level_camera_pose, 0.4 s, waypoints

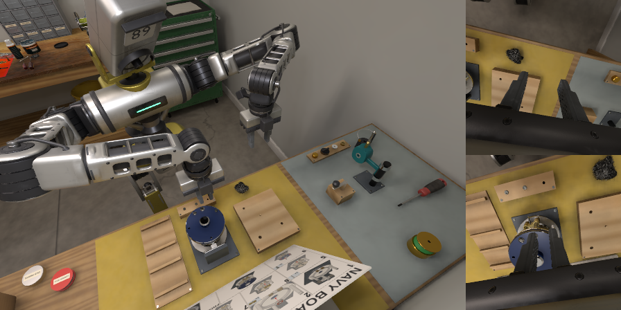R -103 553 334, -1 100 -1, 90 1 43, 18. L 60 506 507, 0 100 1, 90 -1 43, 46. Base. Camera 692, -3 75 66, 100 5 0
R474638333499600499590501543018 L515627377500600501590499543046 B500500500

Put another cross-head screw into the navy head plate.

R462650344499600500590501543021
